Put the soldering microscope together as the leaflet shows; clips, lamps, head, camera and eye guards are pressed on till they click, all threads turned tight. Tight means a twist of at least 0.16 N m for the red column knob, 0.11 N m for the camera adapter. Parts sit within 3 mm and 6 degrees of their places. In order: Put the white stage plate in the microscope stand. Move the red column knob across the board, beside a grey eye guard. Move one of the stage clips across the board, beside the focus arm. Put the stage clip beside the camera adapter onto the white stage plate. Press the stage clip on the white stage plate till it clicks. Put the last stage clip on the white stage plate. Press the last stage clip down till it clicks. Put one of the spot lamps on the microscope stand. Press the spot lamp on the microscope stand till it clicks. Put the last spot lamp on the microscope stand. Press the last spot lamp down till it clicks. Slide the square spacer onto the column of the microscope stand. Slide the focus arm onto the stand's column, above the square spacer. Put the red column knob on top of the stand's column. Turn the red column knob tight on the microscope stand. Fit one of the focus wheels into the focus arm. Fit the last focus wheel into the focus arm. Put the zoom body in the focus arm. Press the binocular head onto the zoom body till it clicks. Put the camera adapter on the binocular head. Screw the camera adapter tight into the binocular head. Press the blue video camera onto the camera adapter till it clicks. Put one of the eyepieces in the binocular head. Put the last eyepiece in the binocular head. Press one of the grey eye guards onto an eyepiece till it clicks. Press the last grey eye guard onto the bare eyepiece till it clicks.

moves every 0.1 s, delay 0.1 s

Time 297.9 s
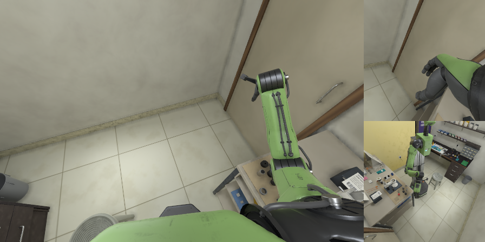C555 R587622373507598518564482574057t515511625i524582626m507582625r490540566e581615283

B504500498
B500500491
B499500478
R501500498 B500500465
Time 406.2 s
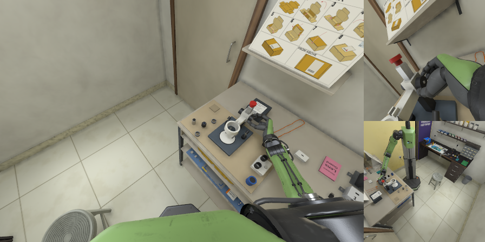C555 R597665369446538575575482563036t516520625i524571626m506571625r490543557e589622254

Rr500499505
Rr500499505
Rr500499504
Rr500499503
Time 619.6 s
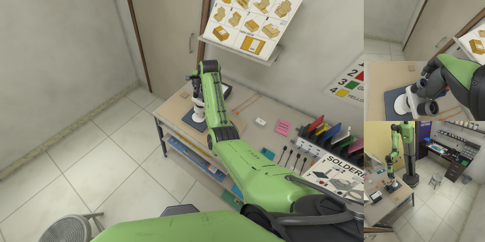C555 R518637400501600502485498599039t515519624i524573625m506573625r490540563e533608306

hold
R501501498498500500500
R501500496
R501488496
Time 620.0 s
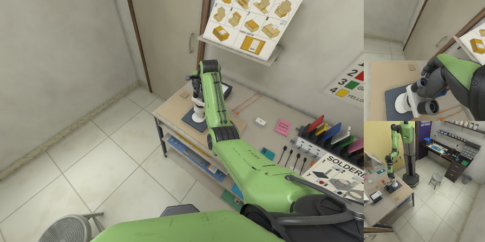C555 R518637399501600501486499599038t515520624i524573625m507573625r490540566e533608306

R501475495
R502464493
R502459490
R502458487
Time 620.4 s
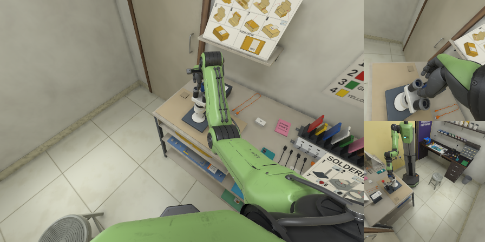C555 R519626397501600501486499599038t515520624i524573625m507573625r490540566e533607307

R502461485499500499500
R503466486
R502472487
R501480489
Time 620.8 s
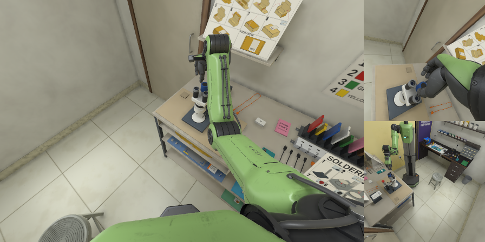C555 R520608390502600501485499599038t515520624i524573625m507573625r490540566e533604309

R501486491
R500492495
hold
R499500500500500500500
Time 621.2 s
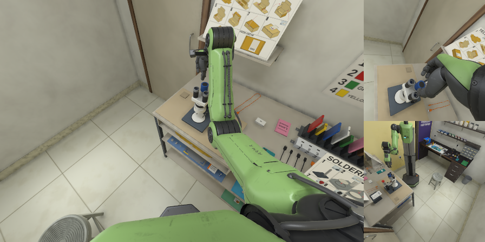C555 R521604388502600500485500599038t515520624i524573625m507573625r490540566e533603310

hold
R500500500 B500500501
B500500507
B500500520
R499500501 B500500535
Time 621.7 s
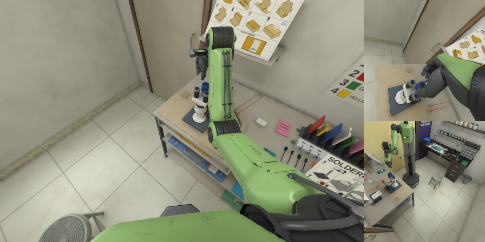C555 R520604388501600501485500599038t515520624i524573625m507573625r490540566e533603310

R497500501 B500500548
B500500558
B500500566
B500500571
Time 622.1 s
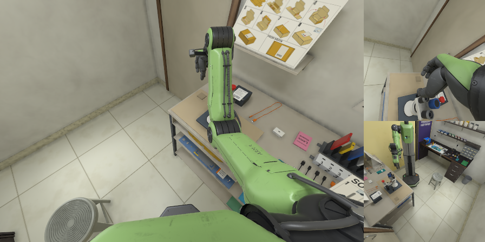C555 R520604388501600500485500599038t515520624i524573625m507573625r490540566e533603310

R500500500 B500500574
R499500500 B500500574
R499500500500500500500 B500500570
B500500563
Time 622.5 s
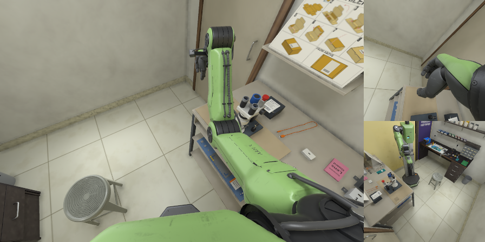C555 R520604388501600500485500599038t515520624i524573625m507573625r490540566e533603310

B500500554
B500500543
R501500499 B500500531
R501500499 B500500517
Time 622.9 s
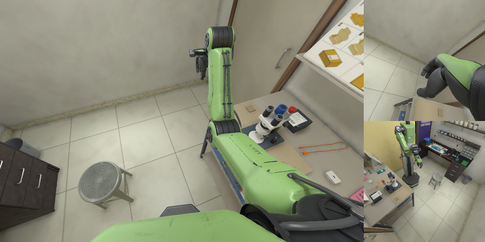C555 R520604388501600500485500599038t515520624i524573625m507573625r490540566e533603310

R502500499 B503500505
B513500499
B526500499
B539500500
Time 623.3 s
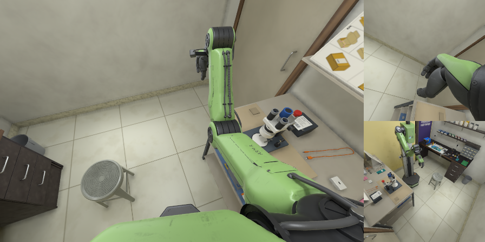C554 R521604388502600501485499599038t515520624i524573625m507573625r490540566e533604310

B550500500
B557500500
B561500501
B560500501
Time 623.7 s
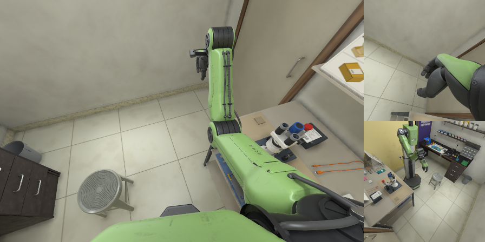C555 R521605388502600500485500599038t515520624i524573625m507573625r490540566e533603309

B557500501
B550500500
B541500500
B529500500
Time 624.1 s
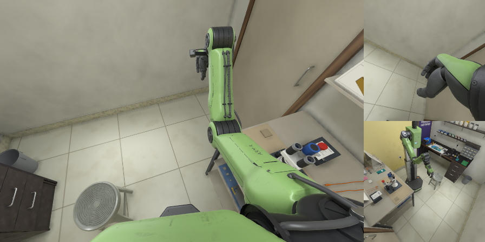C555 R521605387502600500485500599038t515520624i524573625m507573625r490540566e534603308

B515500501
B504500495
B499500481
B499500462
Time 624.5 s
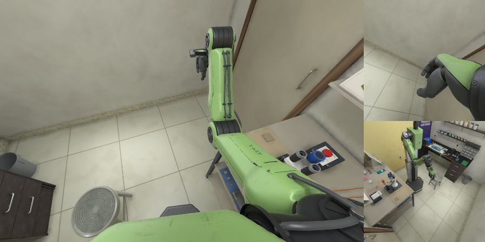C555 R521605388502600500485500599038t515520624i524573625m507573625r490540566e533603309

R502500500 B500500447
R503502502 B500500439
B500500437
R500499499500500500500 B500500441
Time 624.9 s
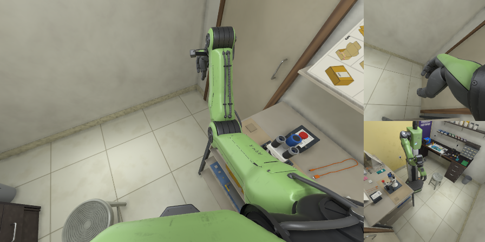C555 R521605387502600500486500599038t515520624i524573625m507573625r490540566e531603310

B500500453
B500500469
R498500501 B500500487
R497501502
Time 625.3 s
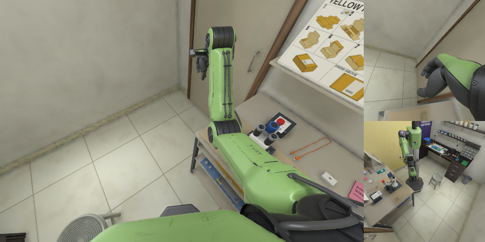C555 R521604388502600500486500599038t515520624i524573625m507573625r490540566e533603310

hold
hold
hold
hold
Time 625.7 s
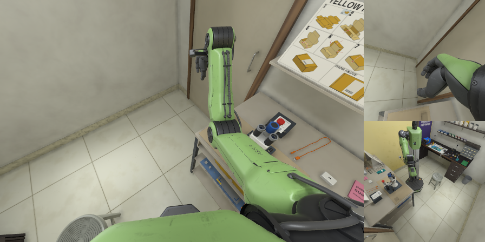C555 R521604388502600500485500599038t515520624i524573625m507573625r490540566e533603310

hold
hold
R505506501499501499500
R513513501498501498500
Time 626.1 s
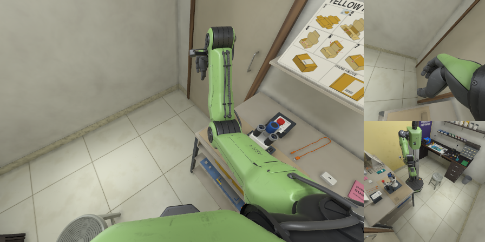C555 R521605388502600500486500599038t515520624i524573625m507573625r490540566e533603310

R520521501497502497500
R525525502496503496500
R531531501494503495500
R536534500494503494500
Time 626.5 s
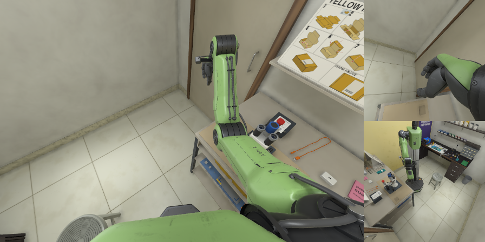C555 R532616388508599493490508599038t515520624i524573625m507573625r490540566e540606308

R538535498494504494500
R540535495494504494500
R540534493494504494500
R541533492494503494500
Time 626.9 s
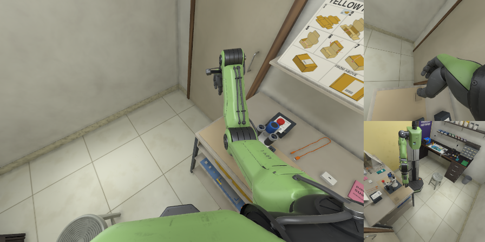C555 R549631386517597483497518598038t515520624i524573625m507573625r490540566e549609305

R541531491494503494500
R542530489494504494500
R542529487494504494500
R542528485494503494500
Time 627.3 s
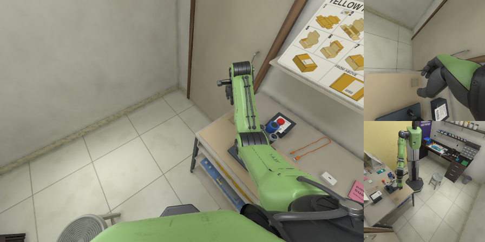C555 R565643382523594474504526597038t515520624i524573625m507573625r490540566e556611302

R543526484494503494500
R543525482494503494500
R543524480494503494500
R542522479494504494500
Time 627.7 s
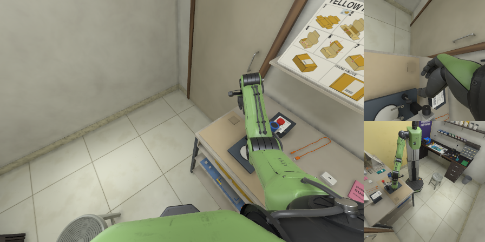C555 R586656374531588463512535593038t515520624i524573625m507573625r490540566e567612297

R540519479495504495500
R536517479496505495500
R529514481497507497500
R521510484498508498500
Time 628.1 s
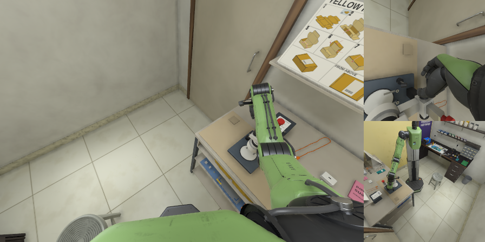C555 R601663366533583456520540590038t515520624i524573625m507573625r490540566e572612294

R513507488499507499500
R507504492499505500500
R503502496500503500500
hold
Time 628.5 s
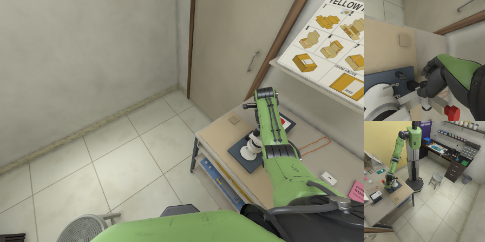C555 R606665361530582451529541586038t515520624i524573625m507573625r490540566e576613292

hold
hold
R500499498
R500499496499500499500
R499499495
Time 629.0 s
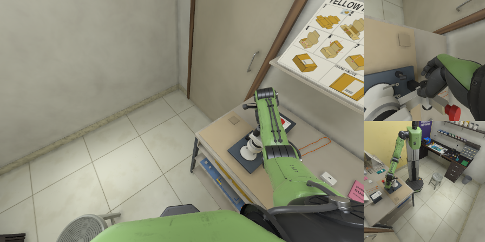C555 R606665361530582451530541586038t515520624i524573625m507573625r490540566e576613291

R500499495
R501500495500500499500
R502500496
R502500496500501499500
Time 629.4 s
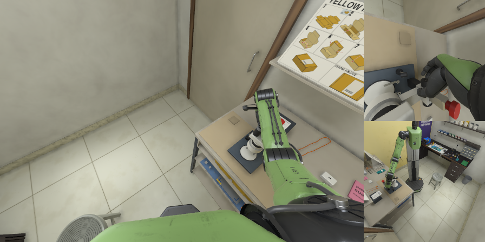C555 R606665359531581451530541586038t515520624i524573625m507573625r490540566e577614289

R502500497
R501500498
R501500499
R501500499
